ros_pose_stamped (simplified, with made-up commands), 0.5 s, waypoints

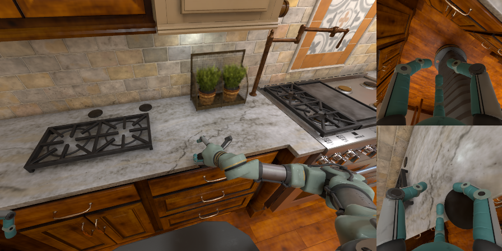R 535 -189 40, 82 18 -55, -53 -11 -84, 59, tips 0 -36 147, 32 22 147, -31 20 147. L 298 386 138, 1 0 -100, 86 -50 0, 36, tips 0 26 147, 22 -13 146, -22 -13 146. Base. Head -14 41. Camera 107 -20 586, 73 -19 -66, -25 -97 0
right_pose: {position: {x: 0.5353, y: -0.1892, z: 0.0397}, orientation: {x: -0.684, y: 0.552, z: -0.298, w: 0.371}}
right_gripper: {position: 0.0585}
right_thumb: {thumb_x: 0.0000, thumb_y: -0.0363, thumb_z: 0.1470}
right_index: {index_x: 0.0316, index_y: 0.0218, index_z: 0.1468}
right_middle: {middle_x: -0.0311, middle_y: 0.0203, middle_z: 0.1468}
left_pose: {position: {x: 0.2977, y: 0.3865, z: 0.1382}, orientation: {x: -0.867, y: -0.499, z: -0.003, w: 0.000}}
left_gripper: {position: 0.0357}
left_thumb: {thumb_x: 0.0000, thumb_y: 0.0262, thumb_z: 0.1466}
left_index: {index_x: 0.0221, index_y: -0.0129, index_z: 0.1464}
left_middle: {middle_x: -0.0221, middle_y: -0.0132, middle_z: 0.1463}
base: {forward: 0.0000, left: 0.0000, turn_left: 0.000}
head: {pan: -0.249, tilt: 0.721}

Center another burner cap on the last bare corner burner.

right_pose: {position: {x: 0.4503, y: -0.2073, z: 0.0229}, orientation: {x: -0.674, y: 0.543, z: -0.314, w: 0.390}}
right_gripper: {position: 0.0565}
right_thumb: {thumb_x: 0.0000, thumb_y: -0.0364, thumb_z: 0.1469}
right_index: {index_x: 0.0316, index_y: 0.0177, index_z: 0.1468}
right_middle: {middle_x: -0.0313, middle_y: 0.0178, middle_z: 0.1468}
left_pose: {position: {x: 0.2966, y: 0.3861, z: 0.1388}, orientation: {x: -0.867, y: -0.499, z: -0.003, w: -0.001}}
left_gripper: {position: 0.0359}
left_thumb: {thumb_x: 0.0000, thumb_y: 0.0265, thumb_z: 0.1467}
left_index: {index_x: 0.0223, index_y: -0.0132, index_z: 0.1465}
left_middle: {middle_x: -0.0223, middle_y: -0.0135, middle_z: 0.1464}
base: {forward: -0.0001, left: 0.0001, turn_left: 0.000}
